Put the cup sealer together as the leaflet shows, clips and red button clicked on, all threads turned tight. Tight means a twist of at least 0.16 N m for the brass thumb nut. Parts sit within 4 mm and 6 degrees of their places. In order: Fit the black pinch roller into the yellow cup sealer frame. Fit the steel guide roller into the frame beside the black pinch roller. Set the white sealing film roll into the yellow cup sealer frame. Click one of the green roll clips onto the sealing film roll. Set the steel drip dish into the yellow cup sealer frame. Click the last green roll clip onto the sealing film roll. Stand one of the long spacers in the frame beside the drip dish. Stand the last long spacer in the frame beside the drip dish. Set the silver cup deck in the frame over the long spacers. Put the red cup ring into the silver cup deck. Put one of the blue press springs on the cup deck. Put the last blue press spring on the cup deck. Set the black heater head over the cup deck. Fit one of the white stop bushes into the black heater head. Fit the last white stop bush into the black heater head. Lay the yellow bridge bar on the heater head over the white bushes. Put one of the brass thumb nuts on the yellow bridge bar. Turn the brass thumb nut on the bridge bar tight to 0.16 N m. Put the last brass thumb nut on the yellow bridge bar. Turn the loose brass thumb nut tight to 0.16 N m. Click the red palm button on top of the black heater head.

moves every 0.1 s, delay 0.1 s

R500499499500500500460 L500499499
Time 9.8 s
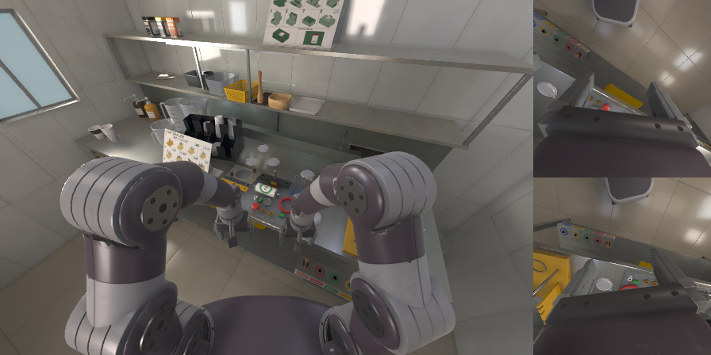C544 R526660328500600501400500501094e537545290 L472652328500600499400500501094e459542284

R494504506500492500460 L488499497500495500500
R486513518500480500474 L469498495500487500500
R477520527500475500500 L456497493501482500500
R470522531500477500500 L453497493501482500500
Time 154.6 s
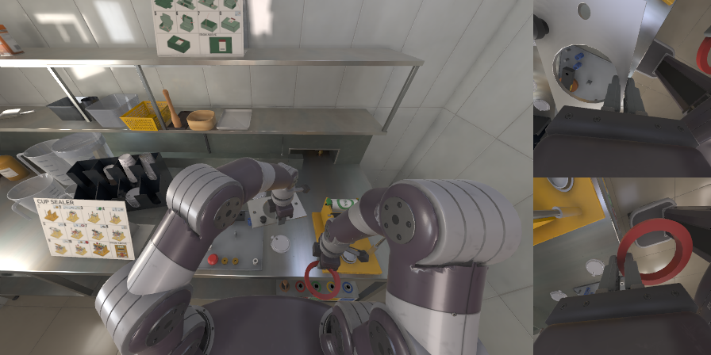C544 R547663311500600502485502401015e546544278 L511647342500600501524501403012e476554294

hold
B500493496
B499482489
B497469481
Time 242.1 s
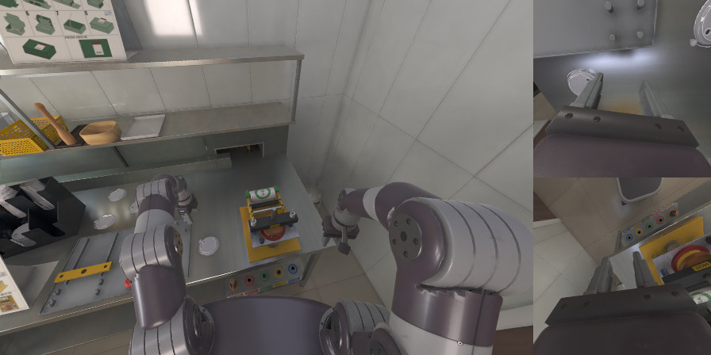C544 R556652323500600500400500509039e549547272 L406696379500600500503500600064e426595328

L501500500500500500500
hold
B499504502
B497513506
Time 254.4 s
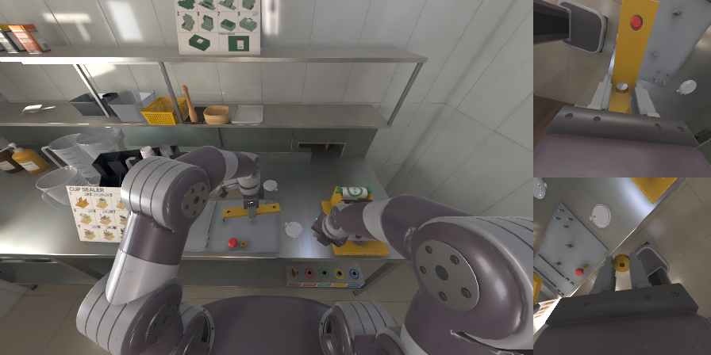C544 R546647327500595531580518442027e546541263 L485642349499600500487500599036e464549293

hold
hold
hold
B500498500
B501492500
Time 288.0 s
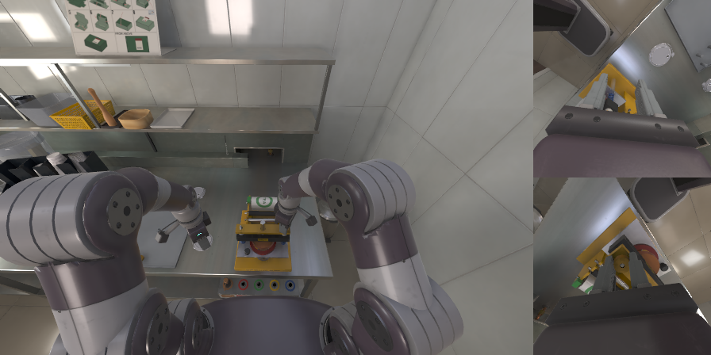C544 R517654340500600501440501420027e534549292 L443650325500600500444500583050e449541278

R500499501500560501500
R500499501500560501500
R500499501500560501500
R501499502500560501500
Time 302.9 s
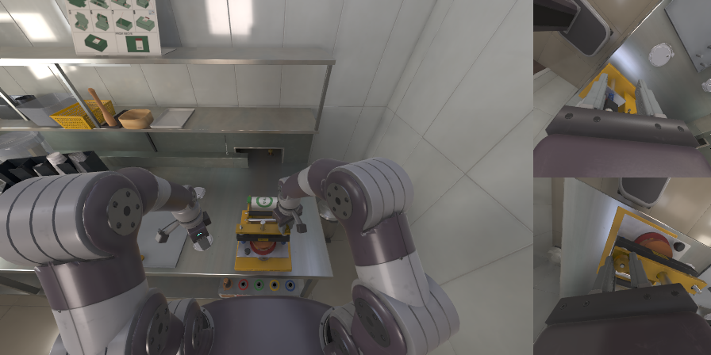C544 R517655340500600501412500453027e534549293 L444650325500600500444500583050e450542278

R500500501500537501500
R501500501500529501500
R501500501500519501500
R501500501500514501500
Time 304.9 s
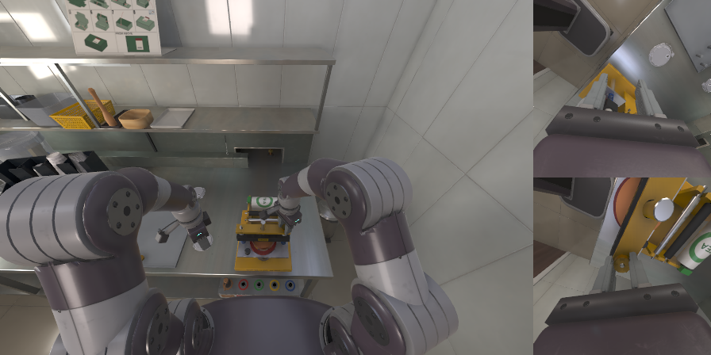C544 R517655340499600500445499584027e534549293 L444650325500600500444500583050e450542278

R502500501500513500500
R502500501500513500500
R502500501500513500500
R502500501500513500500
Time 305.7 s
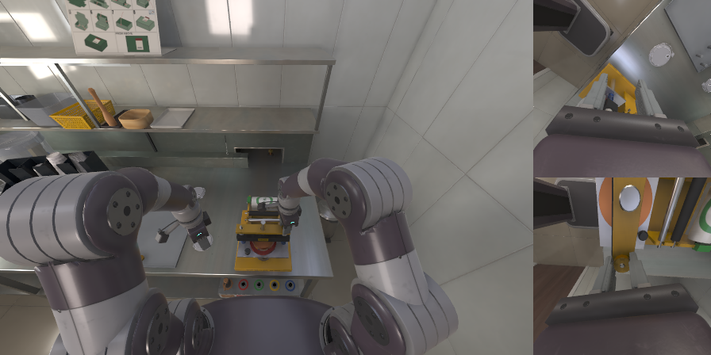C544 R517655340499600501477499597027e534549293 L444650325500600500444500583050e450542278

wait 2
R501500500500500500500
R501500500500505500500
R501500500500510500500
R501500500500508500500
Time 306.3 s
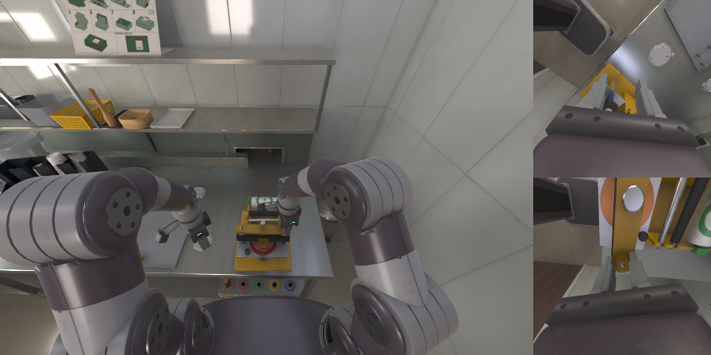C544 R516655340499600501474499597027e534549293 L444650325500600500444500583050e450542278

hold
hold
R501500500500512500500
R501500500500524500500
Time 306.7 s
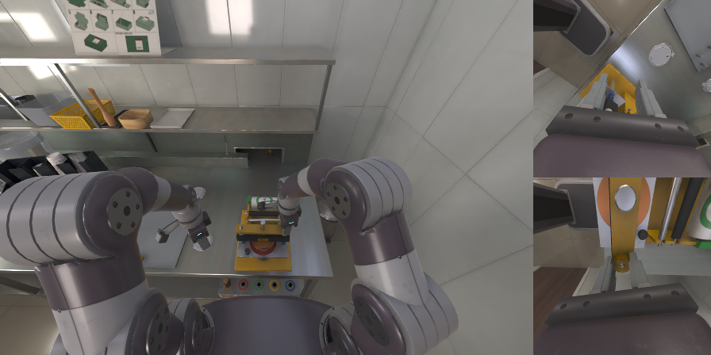C544 R516655340499600501481499598027e534549293 L444650325500600500444500583050e450542278

R501500500500529500500
R501500500500529500500
R501500499500529500500
R501500499500526500500
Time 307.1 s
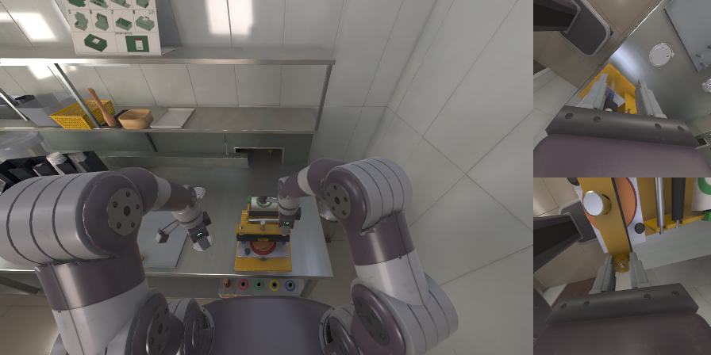C544 R516655340499600501518499598027e534549293 L444650325500600500444500583050e450542278

R501500499500517500500
hold
R501500499500502500500
hold
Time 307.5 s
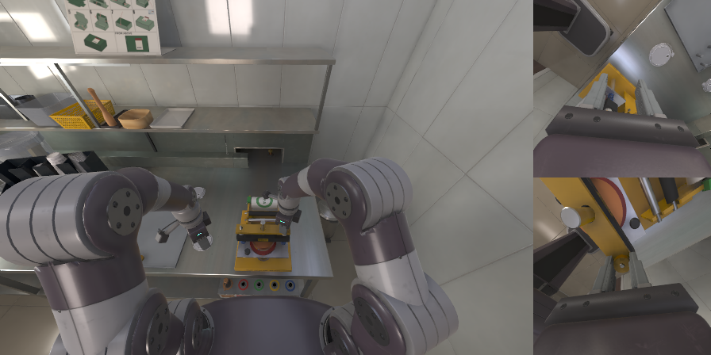C544 R516655340499600501541500591027e534549293 L444650324500600500444501583050e450542278

R501500499500502500500
R501500499500509500500
R501500499500517500500
R501500499500520500500
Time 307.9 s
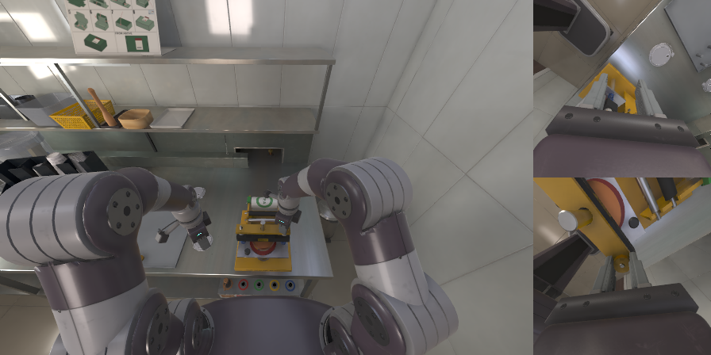C544 R517655340499600501549500587027e534549293 L444650324500600500444501583050e450542278

R501500499499521500500
R501499499499521500500
R501499499500520500500
R501499499500513500500
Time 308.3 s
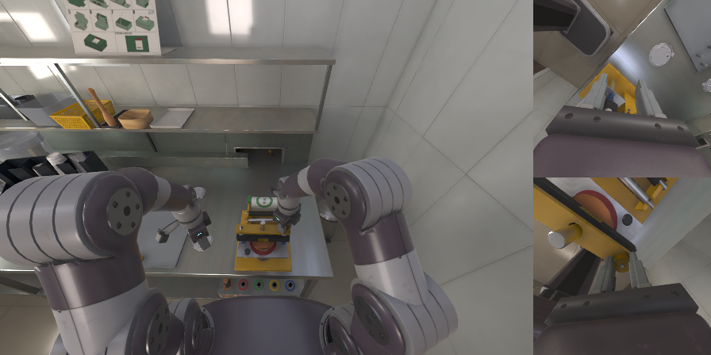C544 R517655340499600501572500569027e534549293 L444650324500600500444501583050e450542278

hold
hold
R501499498500509500500
R501499498500515500500
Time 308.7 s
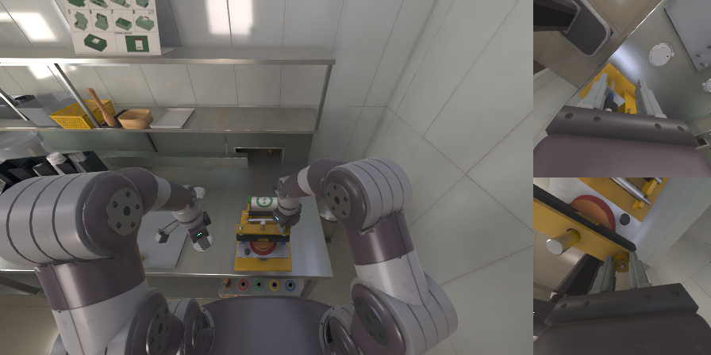C544 R517655340499600501578500563027e534549293 L444650324500600500444501583050e450541278

R501499498500512500500
hold
hold
R501499498500501500511
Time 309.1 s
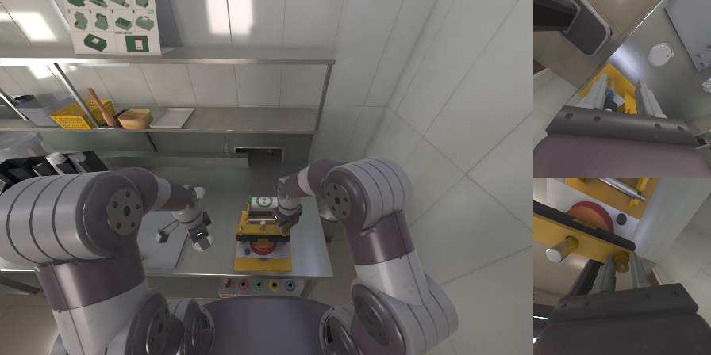C544 R517655340499600501585500553027e534549292 L444650324500600500444501583050e450541278

hold
R500499499
hold
R500500499500497500500
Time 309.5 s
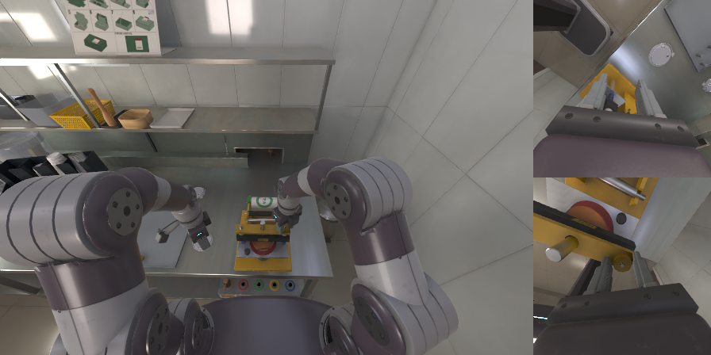C544 R516655340499600501585500552038e534549293 L443650325500600500444500583050e450542278

R501500499500479500500
R501499499500459500500
R500499499500449500500
R500499499500447501500
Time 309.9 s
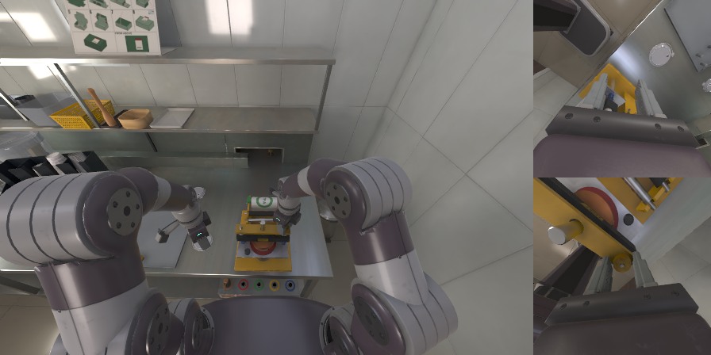C544 R517655340500600500566500575038e534549293 L443650324500600500444501583050e450541278

R501499499500447501500
R501499499501447500500
R501499499501447500500
R500499499500447500500
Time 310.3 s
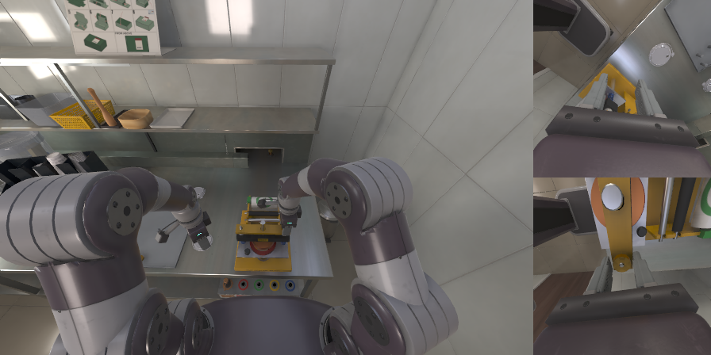C544 R517655340499600501483499599038e534549293 L443650324500600500444501583050e450541278

R500499499500447500500
R500499499500447500500
R501499499500447500500
R501499500500451500462
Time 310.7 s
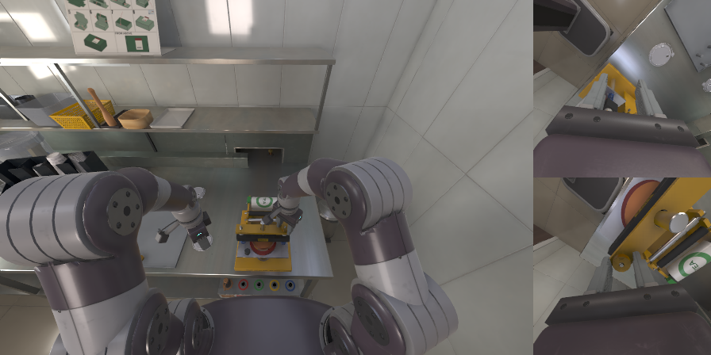C544 R517655340500600500418500558038e534549293 L443650324500600500444501583050e450541278

R501499499500469501500
R500499499500489501500
hold
hold
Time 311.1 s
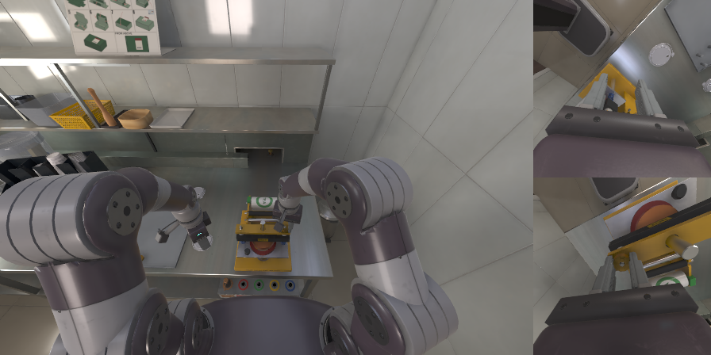C544 R517655340499600500403499524027e534549293 L443650324500600500444500583050e449541278

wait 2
R500499499501506500500
R500499499501511500500
R500499499500509500500
hold
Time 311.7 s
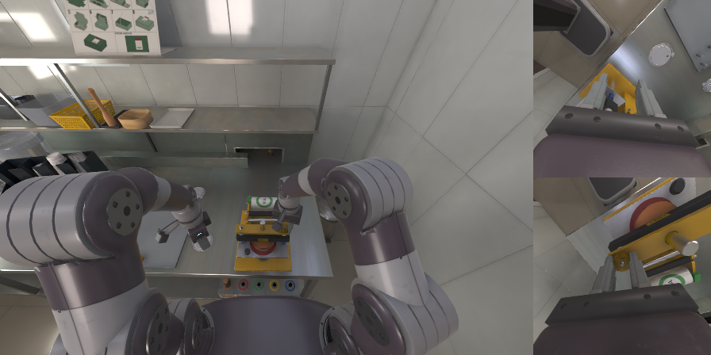C544 R517655340499600500405499531027e534549293 L443650324500600500444501583050e450541278

hold
R500499499500512500500
R500499499500520500500
R500499499500516500500
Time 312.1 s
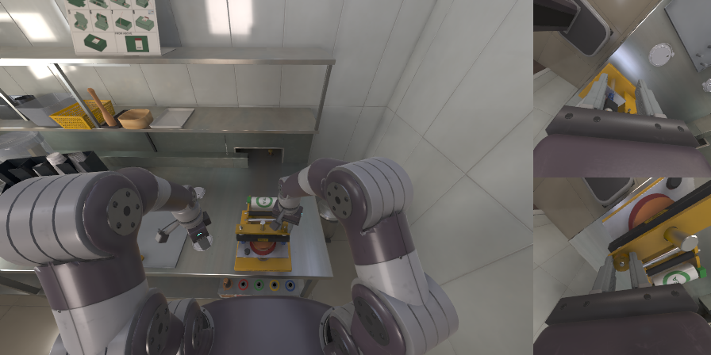C544 R517655340499600500409499542027e534549293 L443650324500600500444500583050e450541278

hold
hold
R500499499500509500500
R500499499500514500500
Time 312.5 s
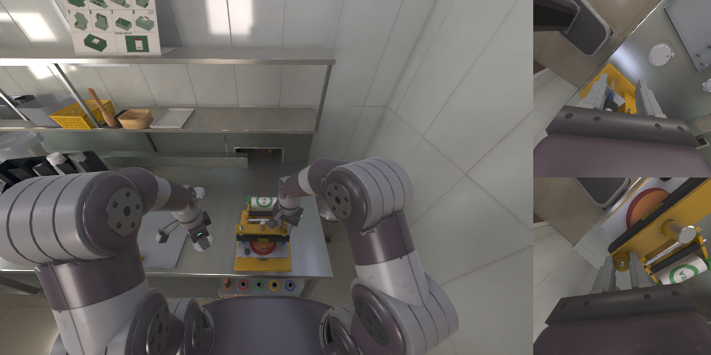C544 R517655340499600500413499550027e534549293 L443650324500600500444500583050e450541278

R500499499500511500500
hold
hold
R500499500500502500515
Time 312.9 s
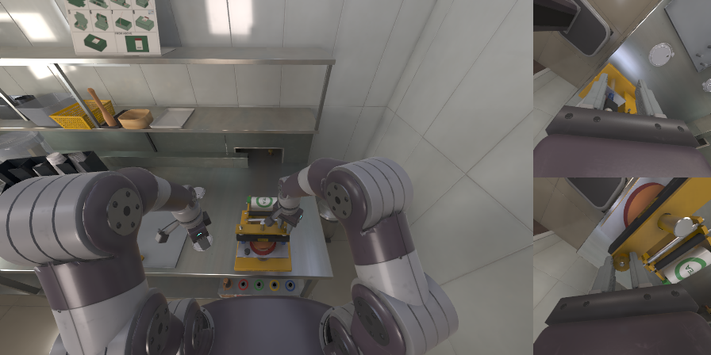C544 R517655340499600500419499559028e534549293 L443650324500600500444500583050e450541278

hold
hold
hold
R500497498 L497501501500498500497
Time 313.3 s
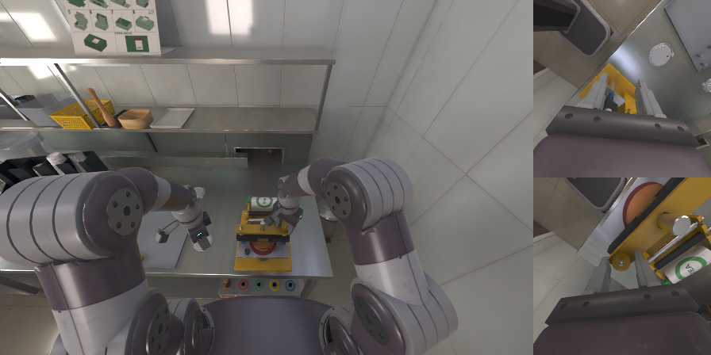C544 R517655340499600500420499560043e534549293 L443650324500600500444501583050e450542278

R501487498 L482511511500487500500
R503476498500501500500 L465522521500475500500
R514476494500506500500 L456528526500470500500
R528483488500511500500 L455529526500469501500
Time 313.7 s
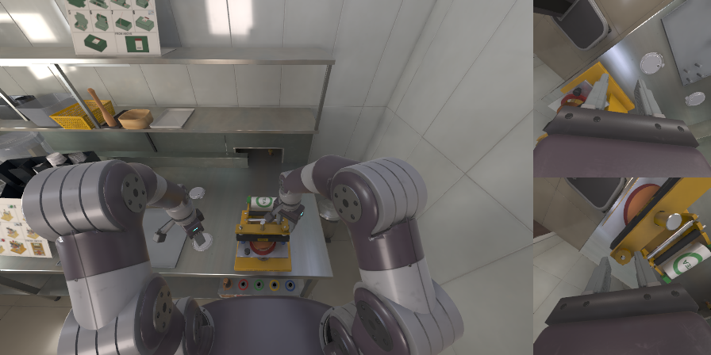C544 R518648340499600501421499562043e535547290 L433657331501600499425501567047e446544286

R541494483499514500500 L459525522501468501500
R549503479499517499500 L462522517501468501500
R551508477500518499500 L464519512501467501500
R550509478500518499500e514496490 L465517509500468501500
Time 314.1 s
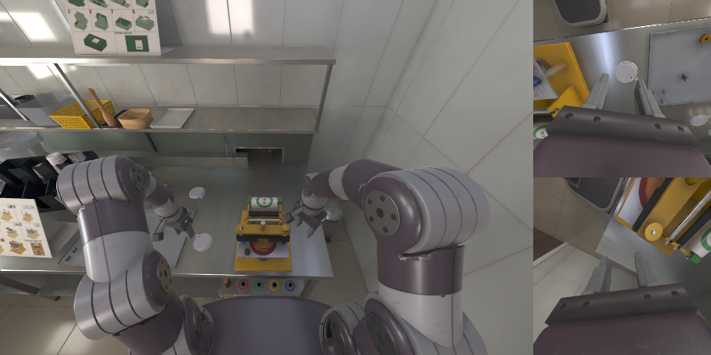C544 R535647332499600500437499578043e543543281 L416668340502600499403502526047e435554300

R551509478499518499500e514497493 L464517508500467501500
R547508480499517499500e513499495 L463518507500467501500
R530505487499511499500e508500496 L462518505501467501500
R511501494e502500499 L462517502501468501500
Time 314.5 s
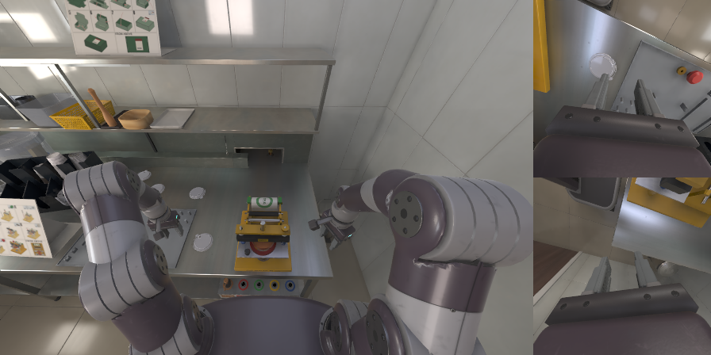C544 R555651324498600500458499591043e549543277 L401676343502600499403501478047e424563307

Re500500500 L461517500500468501500
L459517499500468501500
R501500499500500499500 L455518495500469501500
L451520491500471501500
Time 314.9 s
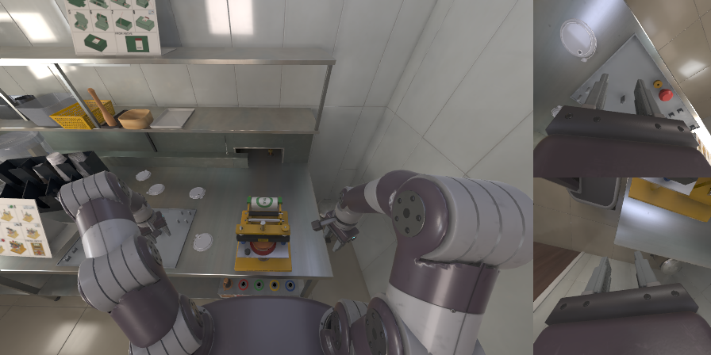C544 R556651324499600500459500591043e549543277 L384683344501600500423501436047e414571309

L449522489501474501500
L447522487501475501500
L446522486500475501500
L449521486500476501500
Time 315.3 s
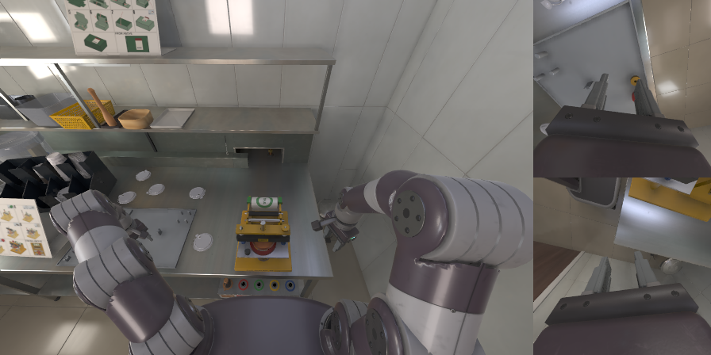C544 R556651324500600500459500591043e549543277 L362693340502600500453501411047e400584308

L466514490500484501500
L483506495500492502500
hold
hold
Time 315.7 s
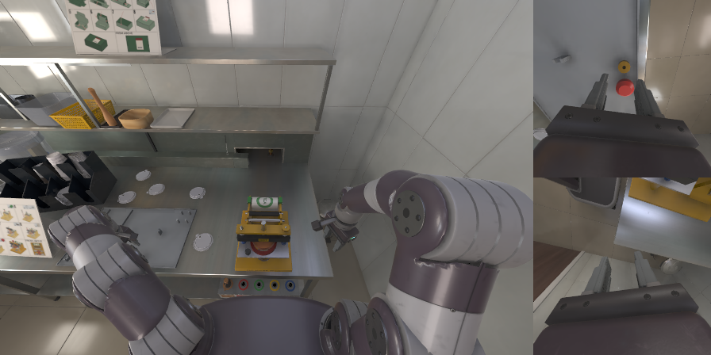C544 R557651324500600500459500591043e550543277 L350699337501600500472500404047e393596305

L501498499
hold
hold
L502521497500500500487
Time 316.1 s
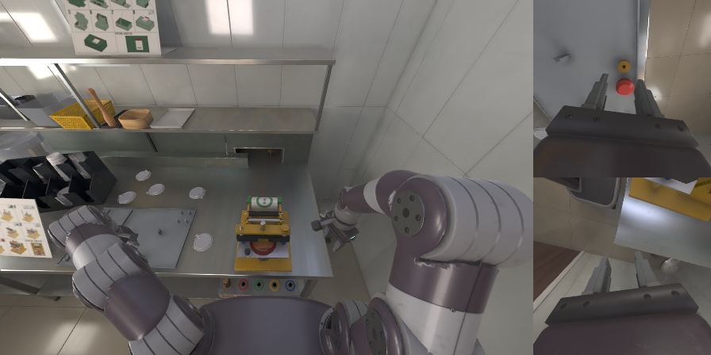C544 R556651324500600500459500591043e550543277 L350699337500600500472500404047e392596305

L505540495500501500500
L504543496
L502533498
L501523498
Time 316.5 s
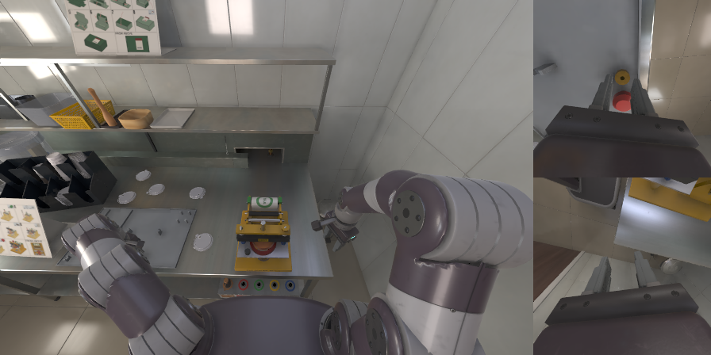C544 R556651324500600500459500591043e550543277 L351713335501600499471500404034e390605306

L502515498
L501507499
hold
hold
